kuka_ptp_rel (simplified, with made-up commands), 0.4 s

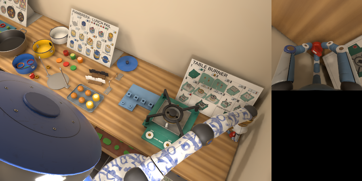R joints 24 74 -11 36 9 69 -49, 641 -310 883, 1 -5 -100, 94 33 -1, 29, tips 0 -22 145, 20 11 145, -20 11 145. Torso joints 585. Base. Camera -126 -104 2079, 49 31 -81, 53 -85 1

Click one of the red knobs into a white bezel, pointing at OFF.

PTP_REL {A1 -0.06, A2 -2.06, A3 -0.01, A4 -0.01, A5 -0.22, A6 2.07, A7 0.04}
GRIP(14.7)
SET_index({index_x 0.7, index_y 0.0, index_z 0.9})
